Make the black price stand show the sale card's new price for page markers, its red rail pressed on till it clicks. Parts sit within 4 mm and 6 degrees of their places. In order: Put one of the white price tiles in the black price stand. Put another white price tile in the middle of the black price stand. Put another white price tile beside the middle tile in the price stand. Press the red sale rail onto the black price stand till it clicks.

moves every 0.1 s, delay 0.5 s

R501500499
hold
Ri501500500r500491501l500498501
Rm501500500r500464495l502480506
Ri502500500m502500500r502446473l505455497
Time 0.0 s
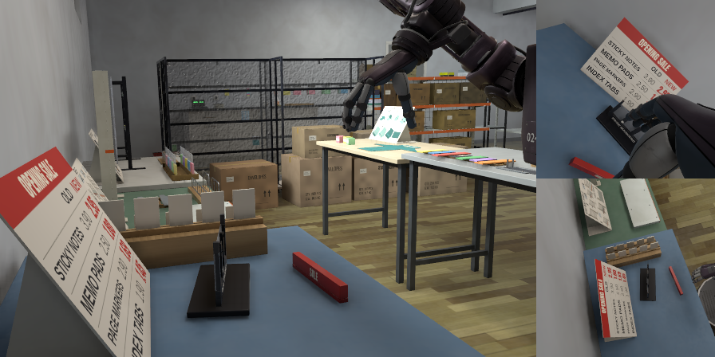C510 R548515444500600500402500482081t513490603i518589604m503590605r489590602l476588586e573451514

Rr502456456l506448473
Rl504466460
hold
Rl500500487
Rr500500498l501500498
Rr500500498l500500498 B502498502
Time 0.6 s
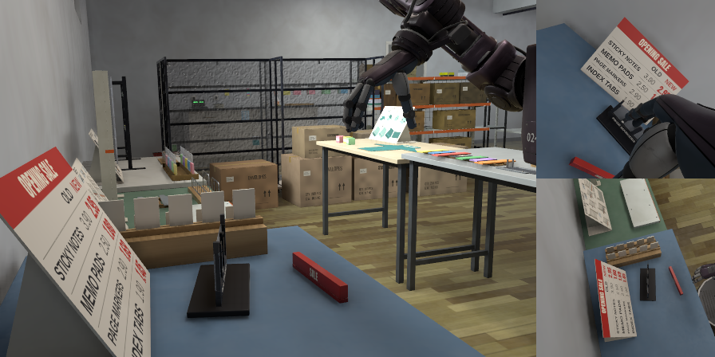C510 R548515444500600500402500482081t513490603i519589604m504590605r489554597l478567591e573451514

B508491507
Rr500500498 B515482514
B523474521
B530466527
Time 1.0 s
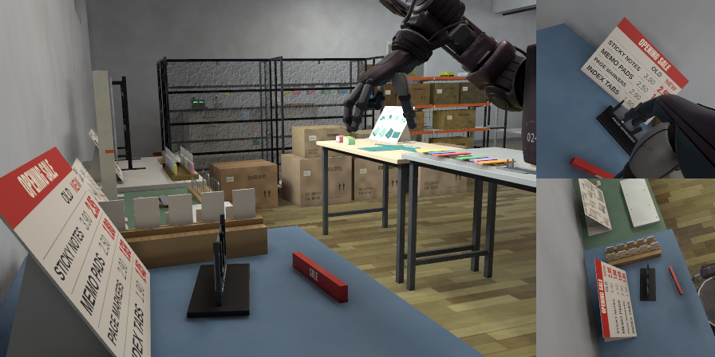C510 R548515444500600500402500482081t513489603i520589604m505590605r491533559l482532552e573451514

Rr500500499 B536460531
B540456535
B543453538
B545451540
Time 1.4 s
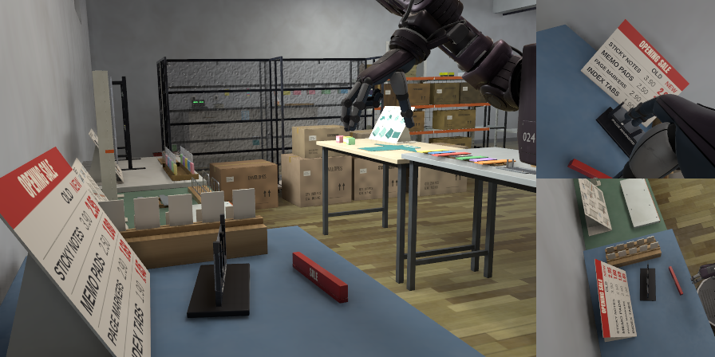C510 R546514444500600500402500480081t513489603i520589604m505590605r491533557l482533551e568451515

B545452540
B544453538
B541455536
B536460532
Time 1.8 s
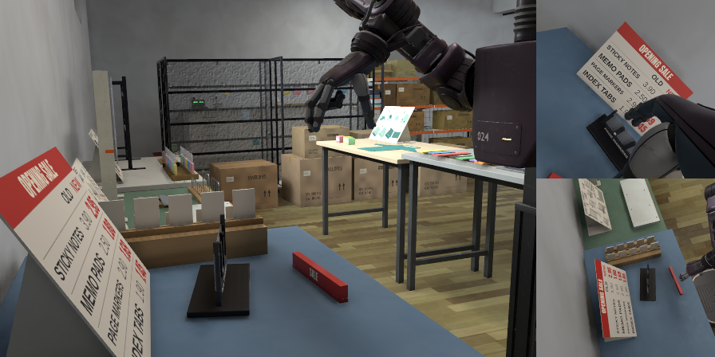C510 R530515448500600500404500471081t513489603i520589604m505590605r491533556l482533550e548451520

B530467527
B523474521
B516482515
B508491507
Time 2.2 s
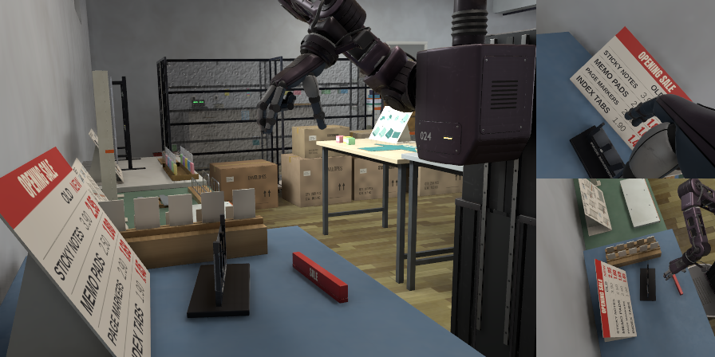C510 R509515449500600500409500459081t513489603i520589604m505590605r491533556l482532550e514451523

hold
hold
hold
hold
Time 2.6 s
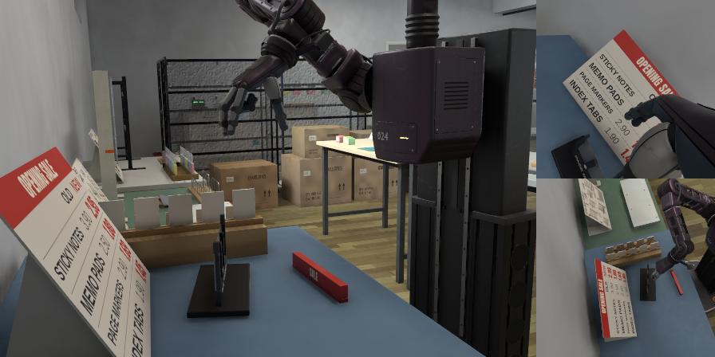C510 R496515449501600500412500452081t513489603i520589604m505590605r491533556l482532550e498451523

hold
hold
hold
hold
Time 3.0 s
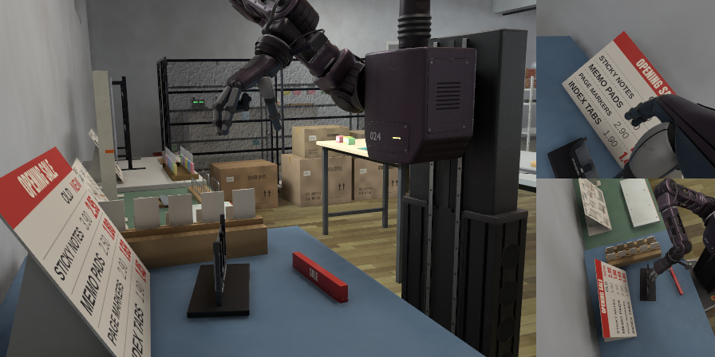C510 R496514448500600500413500451081t513489603i520589604m505590605r491533556l482532550e498451523

R501502499
R501509500e500509500
R501518500e500518500
R501525500e500524500
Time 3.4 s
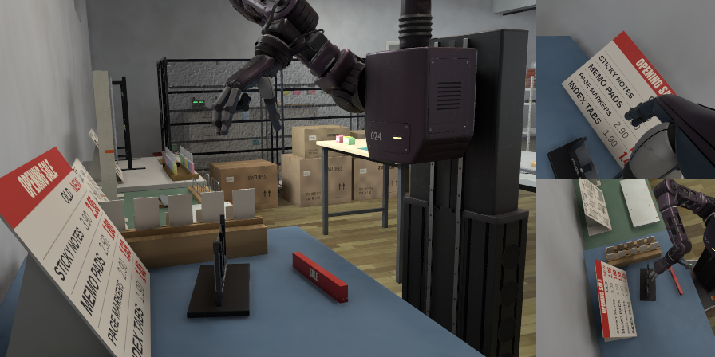C510 R496515449500600500413500451081t513489603i520589604m505590605r491533556l482532550e497451523

R501527499e499525499
R502525499e499524499
R502522499e500523500
R501517500e501520502
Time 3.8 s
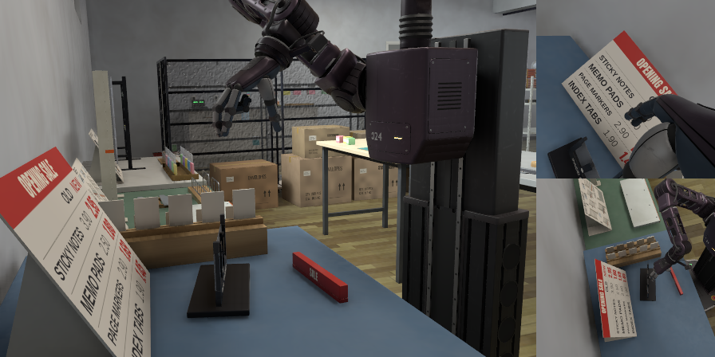C510 R496516449500600500413500451081t513489603i520589604m505590605r491533556l482532550e497452523

R501509500e502513502
hold
hold
R501500499
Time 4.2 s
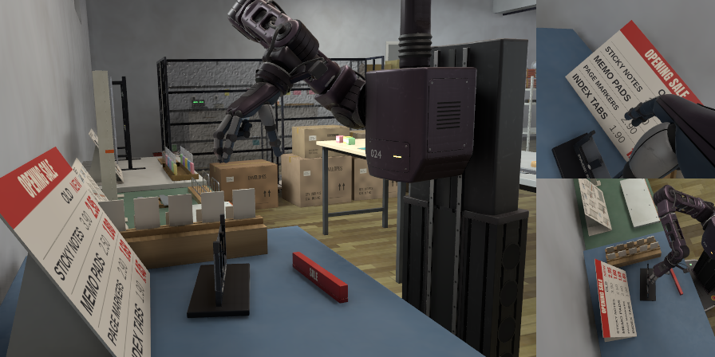C510 R496527449500600500413500451081t513489603i520589604m505590605r491533556l482532550e497462523

hold
hold
R499501506500496500500t500509501i500488501m500491500
R497501513500492500500t500512501i500485501m500488500
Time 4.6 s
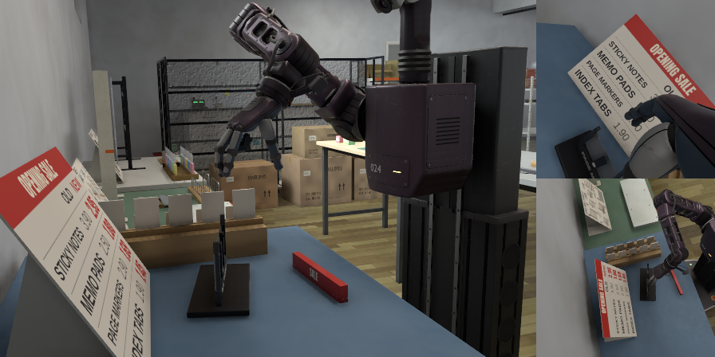C510 R496531449500600500413500451081t513489603i520589604m505590605r491533556l482532550e497468523

R493502522500487500500t500513501i500487500m500488500
R490503527500483500500t500512500i500489500m500488500
R489504530500481500500t500512500i500488500m500488500
R490504530500481500500t500513500i500488500m500488500
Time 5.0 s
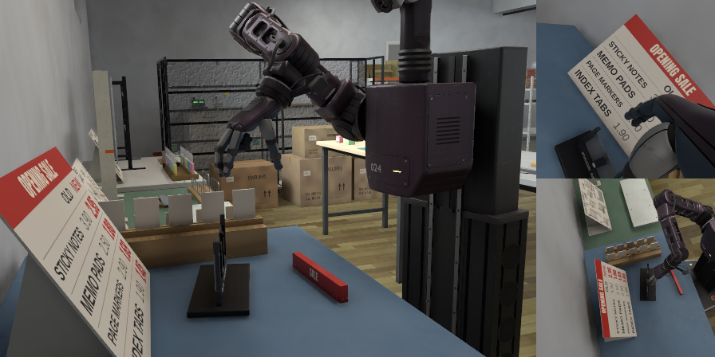C510 R496531449500600500413500451081t513490603i520589604m505589605r491533556l482532550e497467523

R490503531500480500500t500512500i500488500m500488500e494517547
R490503530500480500500t500510500i500489500m500488500
R490504530500481500500t500510500i500495500m500489500
R489505531501481500500t500503500i500495500m500495500
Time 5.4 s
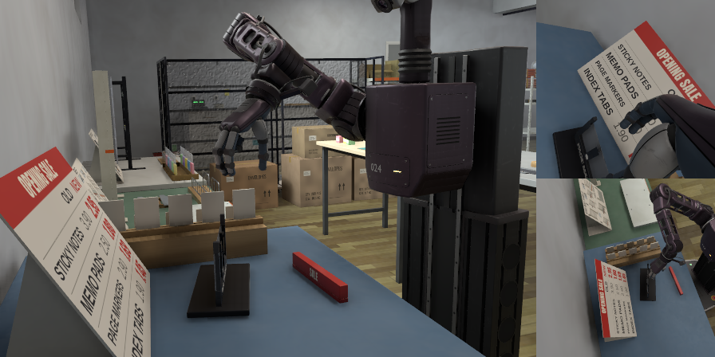C510 R492532458500600500424500435055t513505605i520571605m505574605r491533556l482532550e493471535

R489505531501480500500t500504500m500496500
R489505530500480501500t500503499i500497499m500498499
R489505530500480501500t501515496i499493498m500492497r500500498l501501498
R489505530501480500500t500505499i500497499m500497499r500501499l501500499
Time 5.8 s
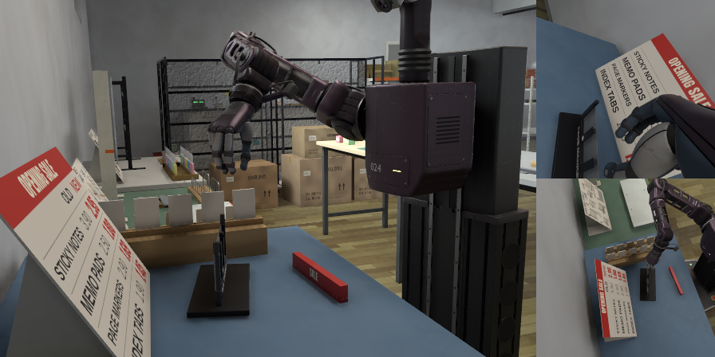C510 R487534470501600499445500416026t513519605i520556606m505559606r491533556l482532550e489478554

R490506531501480500500t501512496i499494498m500494498r500500498l500500498
R490506531500480500500t499494502i501504501m500504502r500500501l500500501
R489507530500480501500
R489508530500480501500
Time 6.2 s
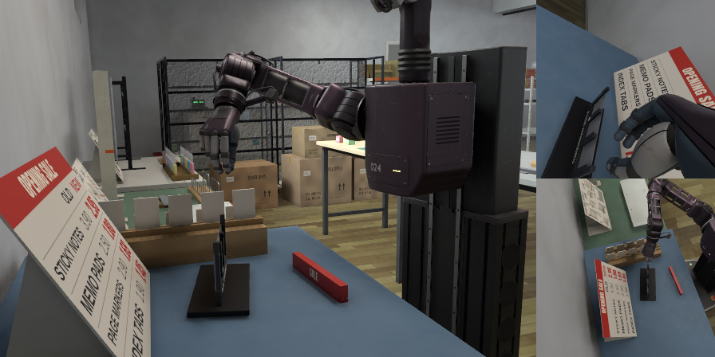C510 R482536483500600499470499405016t513524604i520552605m505553605r491533556l482533550e490488571

R489510529501480500500e506511511
R490511528501481500500
R492513521500485501500
R495513515500490501500
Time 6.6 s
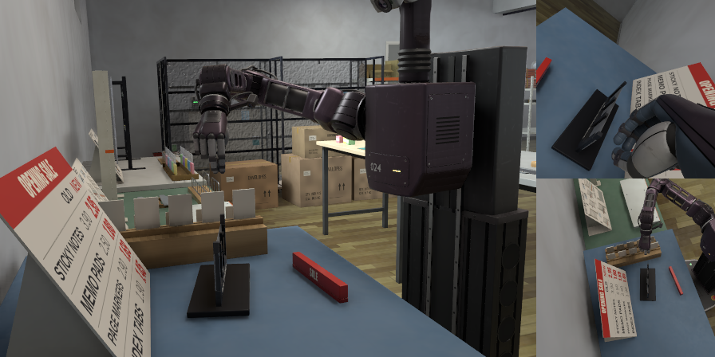C510 R477538496501600499497499400006t513531603i520550604m505550604r492533555l482533549e493498582

R498509508
hold
hold
hold
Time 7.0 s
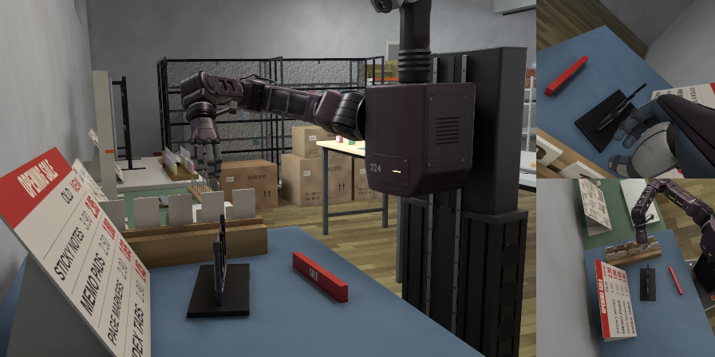C510 R473543508501600500524499403015t512526605i520553605m505553605r492533556l482533550e495503587

hold
hold
R501500498
hold
hold
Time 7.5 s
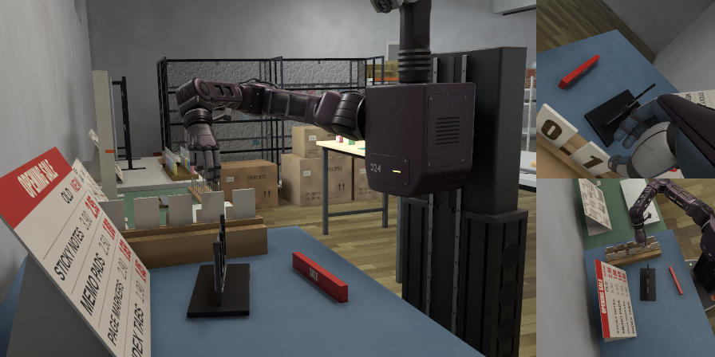C510 R471546511500600500530500404015t512525605i520553605m505553605r492533556l482533550e496506589

R501499499
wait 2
R502508500
R503517500
R502520500
R501516499t500506500i500496500m500495500
R501511499
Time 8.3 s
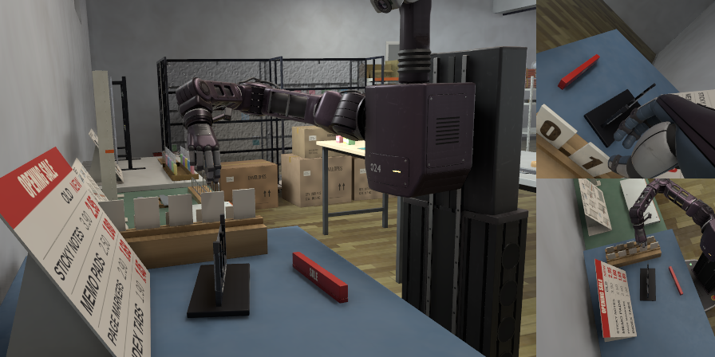C510 R472546510500600500529500404015t512525605i520553605m505553605r492533556l482533550e496506588

R501506499i500495500m500494500
R501502499t500505500i500495500m500494500
Rt500505500i500495500m500494500
R501500500t500505500i500495500m500495499
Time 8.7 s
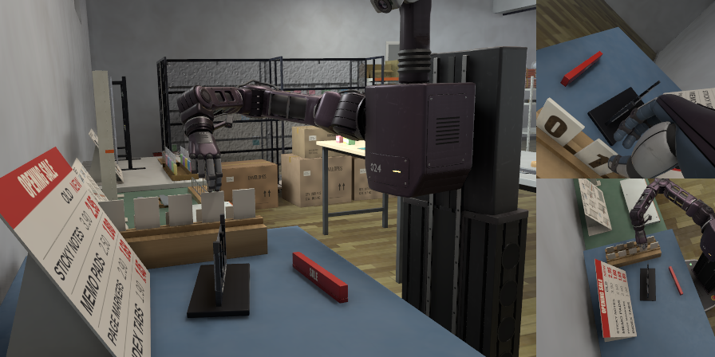C510 R472551511500600500529500404015t512525605i520553605m505553605r492533556l482533550e496507589

Rt501509497i499496499m500495498r500500499
Rt504527486i497489494m499488492r500500498l500500498
R501495499t507540472i495481489m498480486r500500497
R501484499t508543467i494479487m497478483l501500498
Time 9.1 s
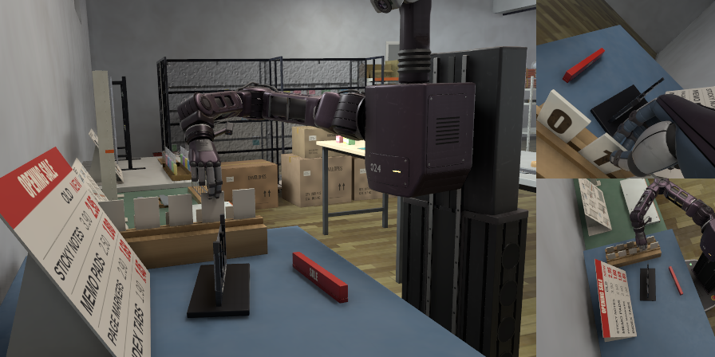C510 R472554511500600500529500404004t512531605i520548605m505547606r492533556l482533550e496508589

R499477491500504500500t508541469i494478488m498477484r500500498l501501498
R497478479500511499500i495478487r500500498e494486490
R495483468500516499500r500500498l500500498
R494487465500519499500i494477487m498477484r500500498l500500498
